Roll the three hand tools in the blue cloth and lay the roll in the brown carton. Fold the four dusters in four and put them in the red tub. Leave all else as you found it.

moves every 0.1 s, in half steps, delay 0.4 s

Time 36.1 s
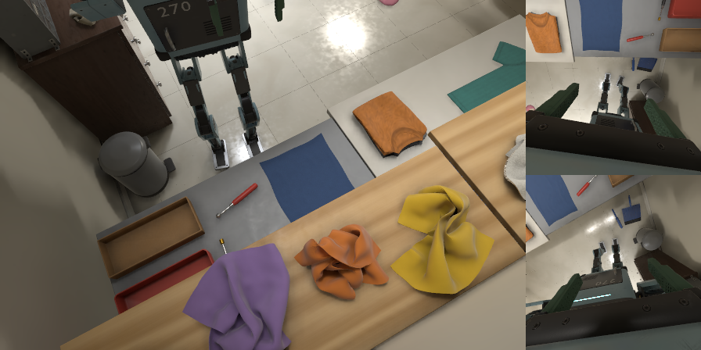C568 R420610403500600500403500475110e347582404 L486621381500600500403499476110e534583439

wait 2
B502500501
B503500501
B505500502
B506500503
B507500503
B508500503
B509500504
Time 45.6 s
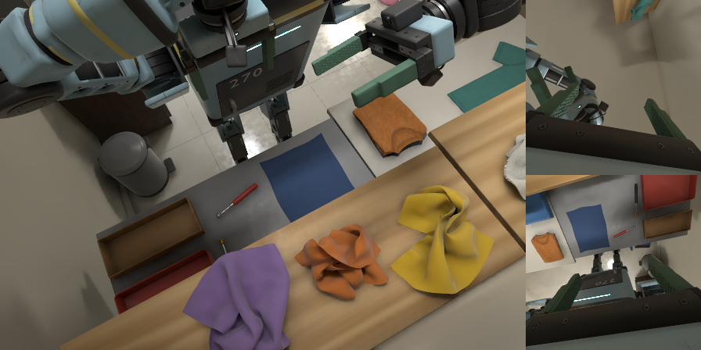C568 R482610339500600500411500454110e411582323 L517584317411514456534453419110e602598405

L587466474536468572500
L592482478536468569500
L595498483537468565500e515512528
L594512490538470563500e514512527
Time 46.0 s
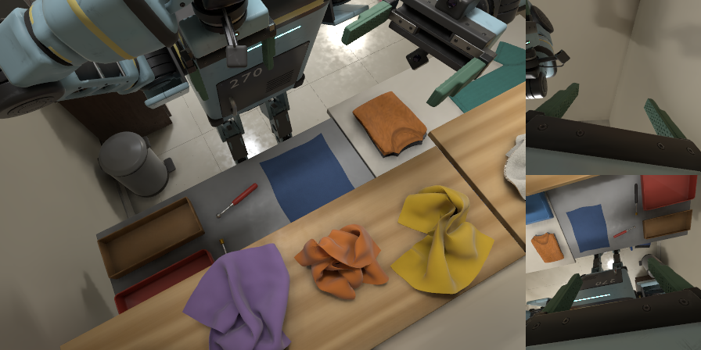C568 R482610339500600500411500454110e411582323 L528570311424484437564496424110e607604409

L591528498541470560500e514510530
L584542508540468555500e513510532
L578558516541468550500e511510530
L569564524541470548500
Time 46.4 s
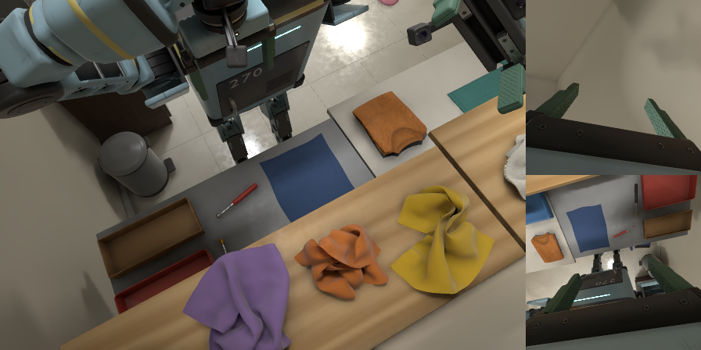C568 R482610339500600500411500454110e411582323 L551566306459473413565558451110e611607415

L561574533541470545500
L552580541542470540500
L545582549543472536500
L537584555543474533500e507510526
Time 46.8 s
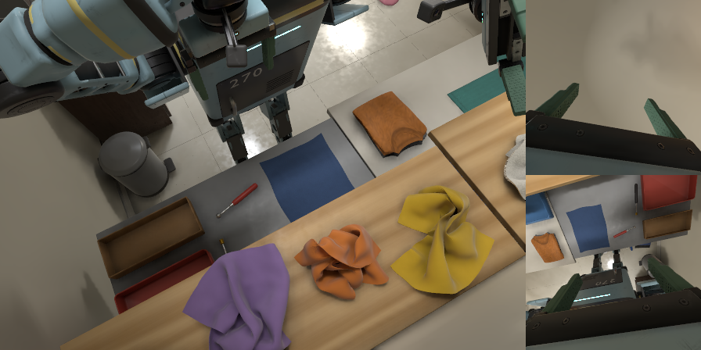C568 R482610339500600500411500454110e411582323 L569577308489491401541591487110e614610422

L529582561541474529500e506512524
L523580566540476523500e505510522
L516574571540478521500
L513566571539480519500
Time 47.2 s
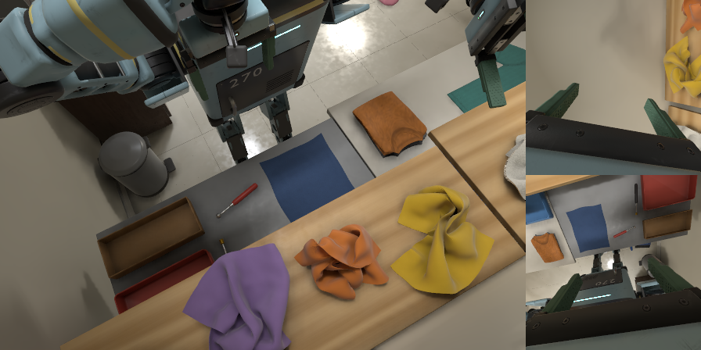C568 R482610339500600500411500454110e411582323 L579592316507519402514597519110e615611429

L511562571536480517500
L508556572534482513500
L506550568531484510500
L503542562529486509500
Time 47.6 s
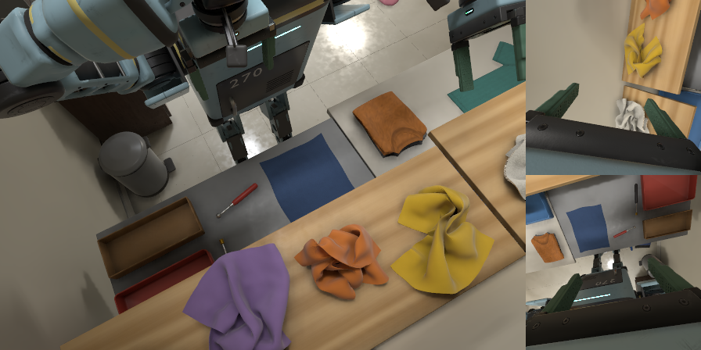C568 R482610339500600500411500454110e411582323 L584612333518553417486585551110e617613435

L501534558525488508500
L502528554522490505500
L503524547520492504500
L502520538517494504500
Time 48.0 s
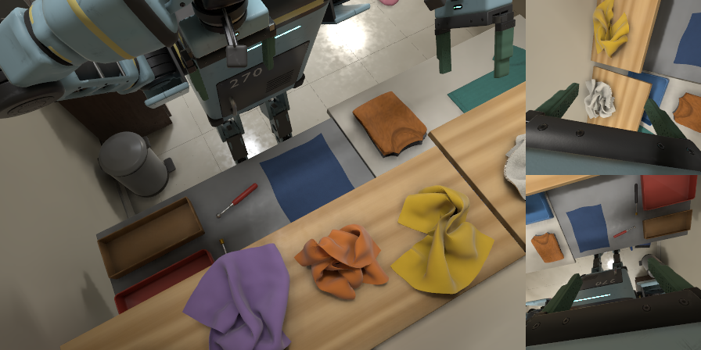C568 R482610339500600500411500454110e411582323 L586624348521573435471568567110e617615440

L501516530513496503500
L500510521510496501500
L500506513
L498502506503498500500
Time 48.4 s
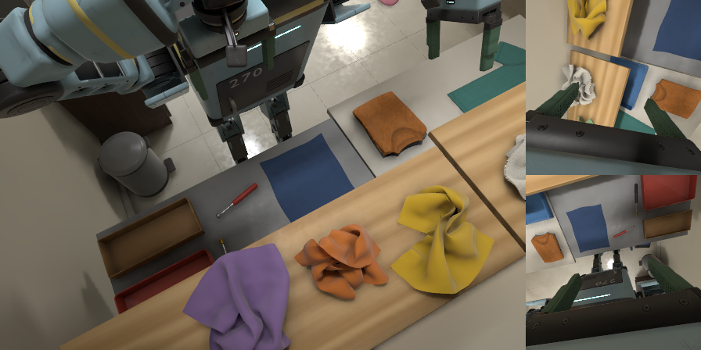C568 R482610339500600500411500454110e411582323 L586630359522582448464557574110e617616443

hold
hold
hold
hold
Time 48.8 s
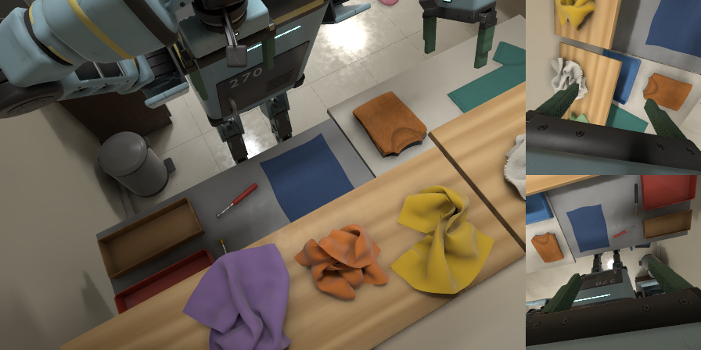C568 R482610339500600500411500454110e411582323 L587633364523586455461550577110e618616444

R500500503501500498500
R505500507505502497500
R507502511508502494500
R511502515509504492500
R512502520513504490500
R515500526517506489500
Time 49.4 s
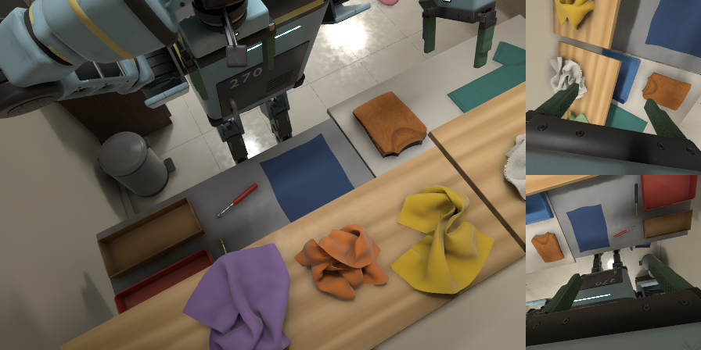C568 R482610339500600501411501454110e411582323 L586632364523587456461550577110e617616444

R517498530522508487500e490506497
R520496532526510485500e485508496
R520492535528510482500e485512493
R522488539531512482500e485516490
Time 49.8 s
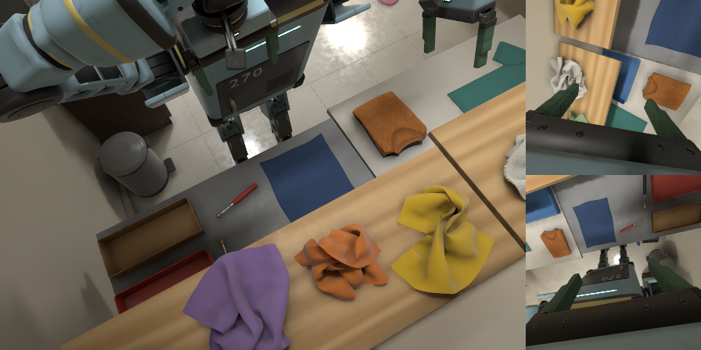C568 R484610342505600507410508456110e410583322 L586632364523587456461550577110e617616444

R525482542535516483500e485516490
R525474545541518482500e486518488
R525466545544518482500e481520489
R523458541548520483500e479520490
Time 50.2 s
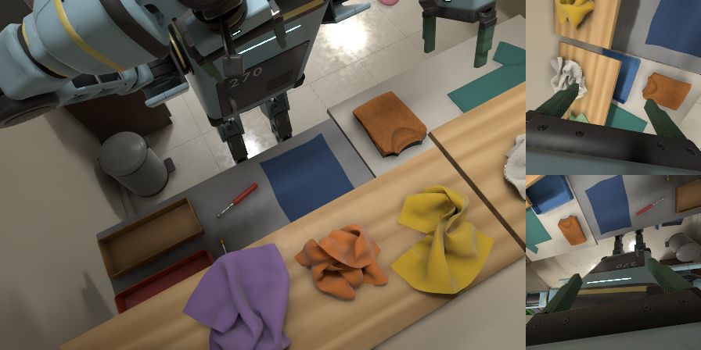C568 R488609350519595526410527466110e407585321 L586632364523587455461550577110e617616444

R523448538553522484500 L500500500
R524440531557524485500
R522432524560526488500
R520426514563528490500
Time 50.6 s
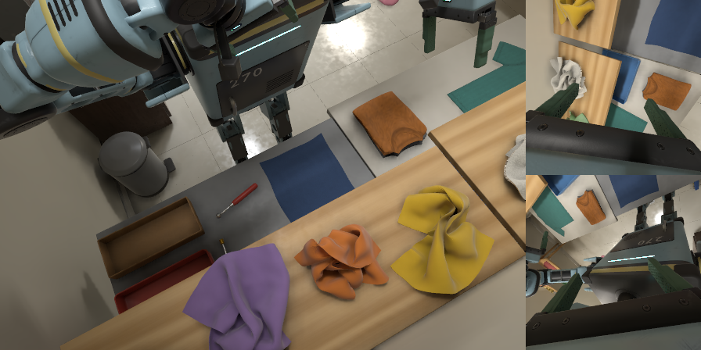C568 R494604359535580548412545489110e404589319 L586632364523587456461550577110e617616444

R517420501567528491500e468526494
R516418490572528495500
R515416476575528498500
R512420463580528502500
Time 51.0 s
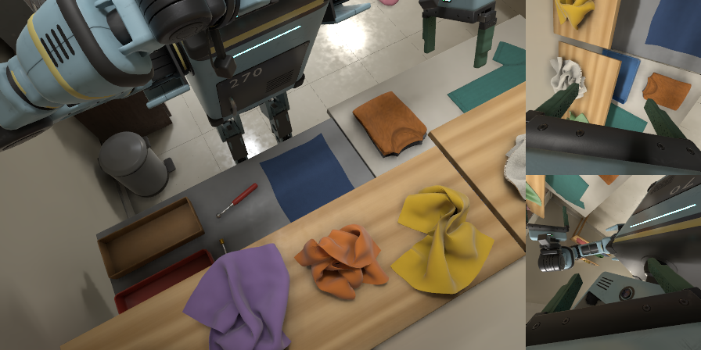C568 R499591366553550568418551526110e400594316 L586633364523587456461550577110e617616444

R510424448584526505500
R507432435589524509500
R505442426592520512500
R503454416595518512500
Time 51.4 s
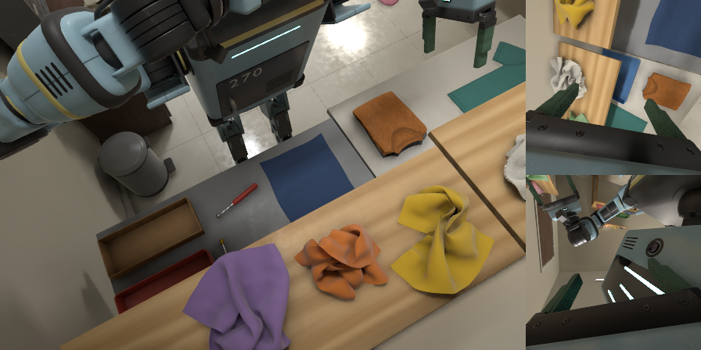C568 R503573364570510571430528566110e394599315 L586632364523587455461550577110e617616444

R500468406596518513500
R498484399598516511500
R494502395596514510500e490540487
R491520393596514510500
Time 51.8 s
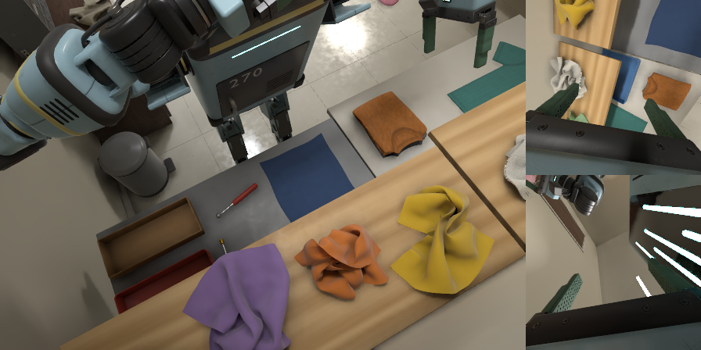C568 R505558351583474550444472578110e390605313 L586632364523587455461550577110e617616444

R485532396596516510500
R483552402594516509500
R479564410593518508500
R475578414591518506500e487528500
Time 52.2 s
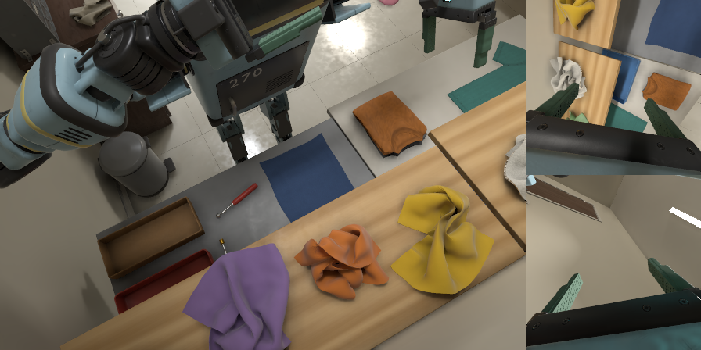C568 R504554329590459513457420542110e387613311 L586632364523587455461550577110e617616444

R471588426587520505500e489526501
R466596438583522507500e487524503
R460600451580524507500e486522504
R457604461576526509500e483522504
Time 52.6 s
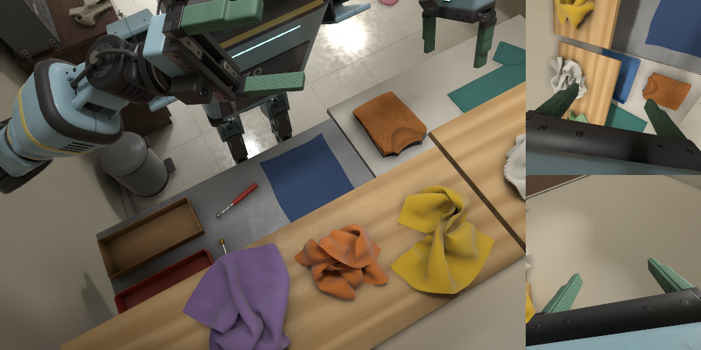C568 R501563310592467479464407489110e383619311 L586632364523587455461550577110e618616444

R452602470570528509500e488518505
R449598480566530508500e484516507
R447598492560530509500e489516507
R444592498556532511500e492516504
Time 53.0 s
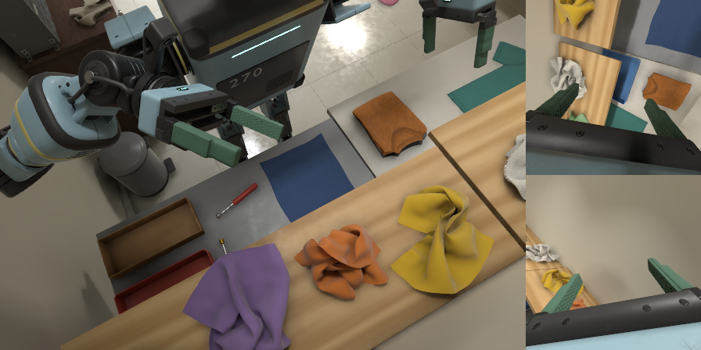C568 R493586293586500449461435434110e380625312 L586633364523587455461550577110e617616444

R444582505551530511500e492510506
R444578511547530513500e491510505
R443570515541530513500e491510505
R443562518537528512500e492510506
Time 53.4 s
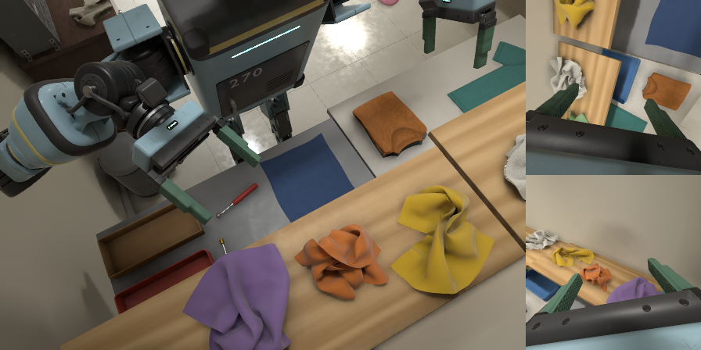C568 R482608289572534440448471420110e376630313 L586633364523587456461550577110e618616444

R448556519532526514500e491508505
R451548519528524513500e493506505
R455540520524522512500e495508503
R458534519521520512500e496508502
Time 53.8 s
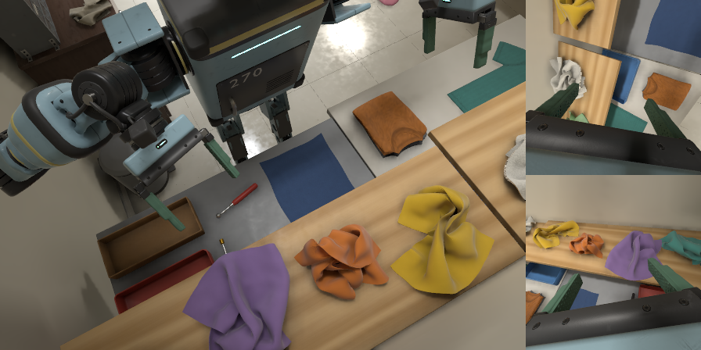C568 R470623290557558442433491426110e374632315 L586633364523587456461550577110e617616444

R463526516517518511500
R468522513514516509500
R474518512512512507500
R478514510508510506500
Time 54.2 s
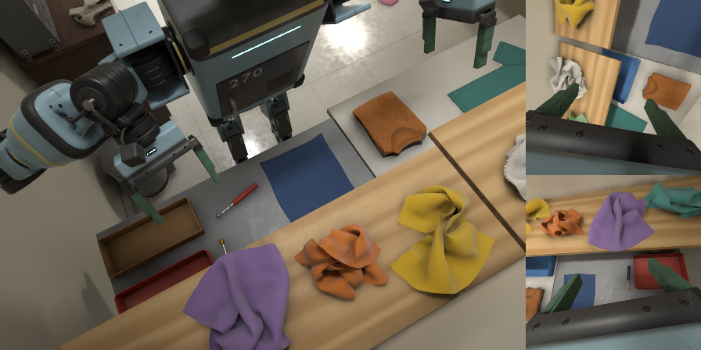C568 R459635294540576448420500440110e372634316 L586633364523587456461550577110e618616444

R486510507506506505500
R492504504503504503500
hold
hold
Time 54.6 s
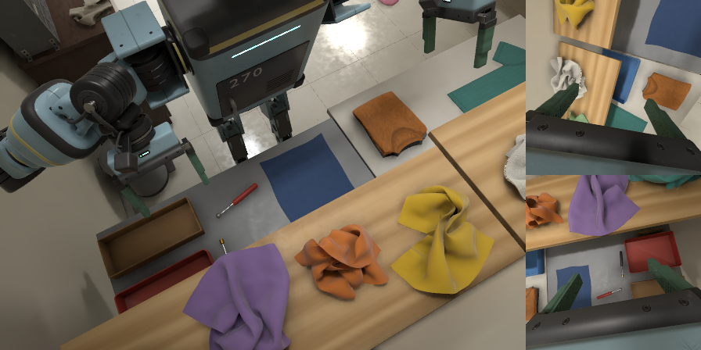C568 R450641298526585454412501452110e370635317 L586633364523587456461550577110e617616444

hold
R500540494506500502460 L508542515507502504460
R500582487512500505460 L517586530515502507460
R500596484515500507460 L521602534516500509460
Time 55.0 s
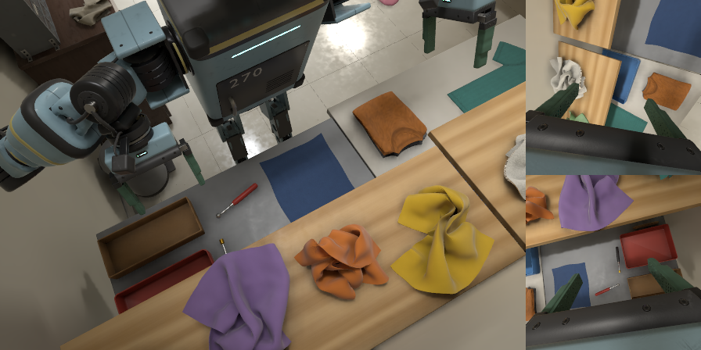C568 R448642299523587455411500455110e370635318 L586633364523587456461550577110e617616444

R500592484515498507460 L517596533516500509460
R500592487512498507461 L512594529516500509500
R500594487512500507500 L511592525516500509500
R503594487513500506500 L507590519516500509500
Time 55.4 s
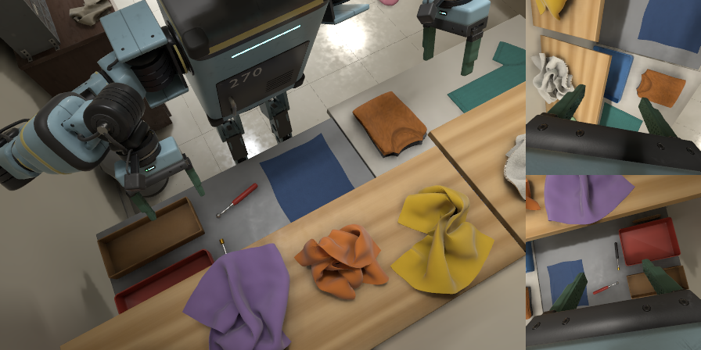C568 R448651298521589459411500455093e368638320 L588642367520589460460545580090e619621447

R506592484512500505500 L504584511516500509500
R509592484507500504500 L501584508515500507500
R509592484 L499582504512500507500
R509592484 L497580503510500506500e502510491
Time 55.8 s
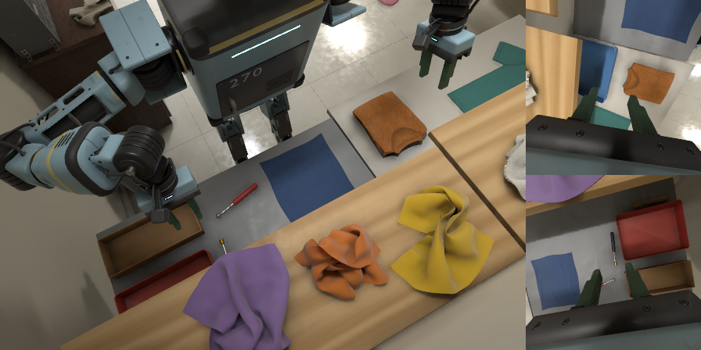C568 R448675294515594470411500454039e366643321 L592665374514595473457530585050e619631454

R510590482500500500500 L497578503512500505500
R510592482502500501500 L497576503512500505500
R513594482 L499576504510500506500
R513592482 L499572504509500505500
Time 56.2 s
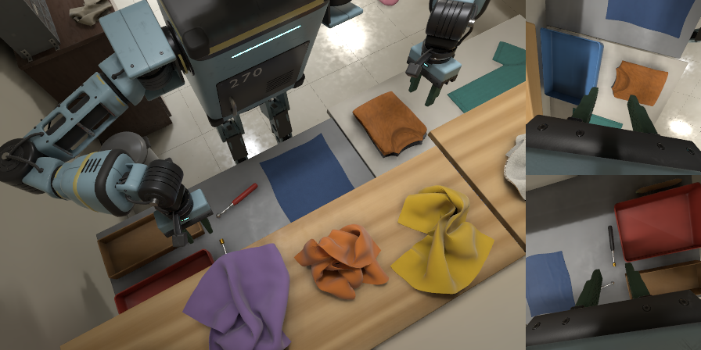C568 R450696291513596475411500454039e367649320 L592684375508598484456518588050e620636454

R513590482500500500500 L497572503510500506500
R513590482502500501500e527532486 L497570503510500506500
R514586483 L499562502509500505500
R509552489 L500538503506500502500
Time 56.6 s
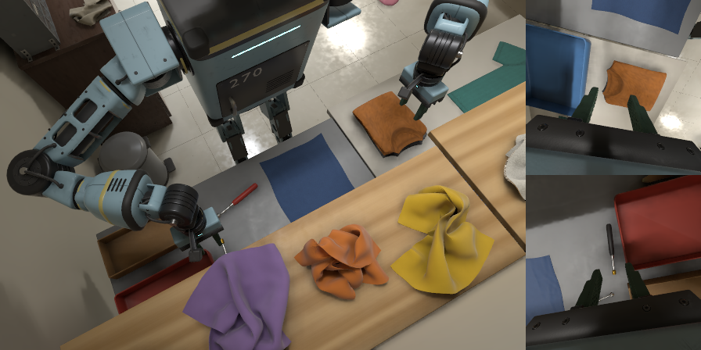C568 R453716287512596476411500454039e370656318 L592701376504600492455509589050e621639451

R503516497
hold
hold
R510528488501506498493
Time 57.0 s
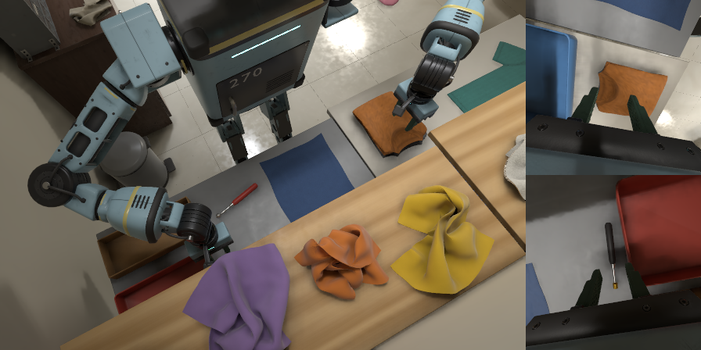C568 R456735283511597477411500455039e376664316 L591716376500600500455500589050e621642446

R521556475501512498500
R521568475500516500500
R516568477499516502500
R510568479
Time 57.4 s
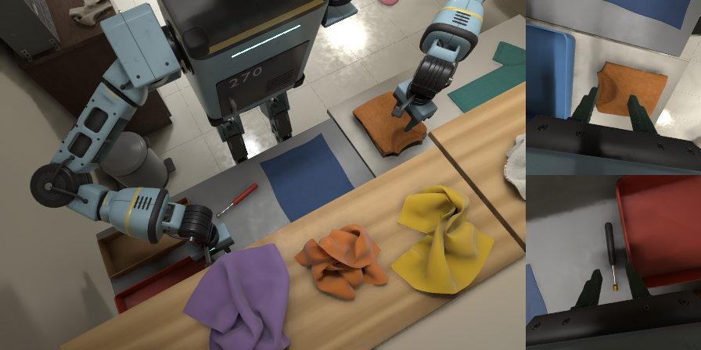C568 R456736282512596476411500455039e377665316 L591716376500600500455500589050e621643445

R506564484500502500500
R502540491
hold
R500500500
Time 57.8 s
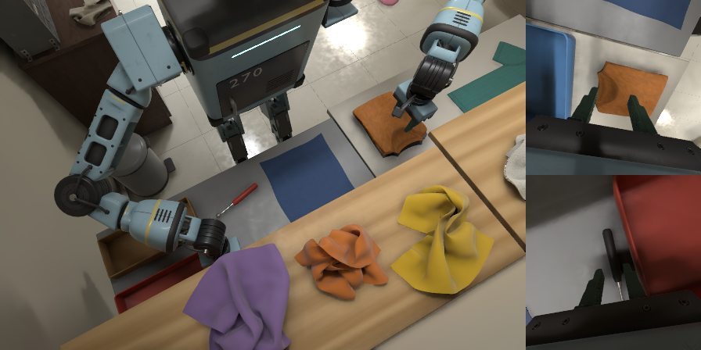C568 R460752277509597476406500465032e385673314 L591716376500600500455500589050e621643445

hold
hold
R500502500
R500504500
